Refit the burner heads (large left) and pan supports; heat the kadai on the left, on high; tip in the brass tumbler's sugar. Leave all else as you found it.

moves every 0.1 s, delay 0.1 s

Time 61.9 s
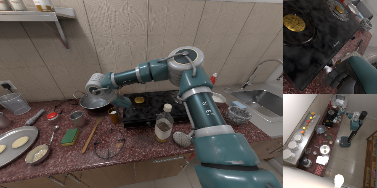C535 R475599342494599492593509536022t515528624i521565626m504565625r488566622l472568609e532524323 E479535

R467521455498508498500e459512497
R472528457498509498500
R477533459499509497500
R483538463499509496500
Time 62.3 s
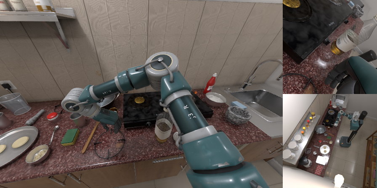C535 R462607324496600492596506526022t515528624i521565626m504565625r488566622l472568609e516529322 E479535

R487538467499508496500
R492532476500507497500
R496523483500505498500e486521499
R498512491e495515501
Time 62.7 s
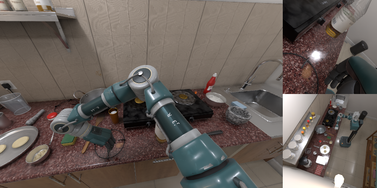C535 R457621311500600492599501515022t515528624i521565626m504565625r488566622l472568609e504538321 E479535

hold
R500499499500500500500
hold
hold
